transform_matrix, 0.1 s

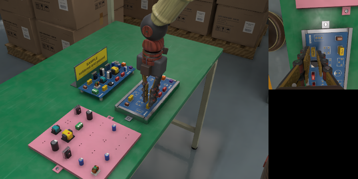R 621 87 66, 1 0 -100, 98 17 1, 17. Camera 169 679 659, 53 -60 -60, -74 -67 1
matrix: -0.174 0.985 0.005 0.621 0.985 0.174 0.003 0.087 0.002 0.006 -1.000 0.066; gripper: 0.017

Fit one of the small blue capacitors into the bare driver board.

matrix: -0.107 0.994 0.005 0.624 0.994 0.107 0.002 0.111 0.002 0.005 -1.000 0.086; gripper: 0.023
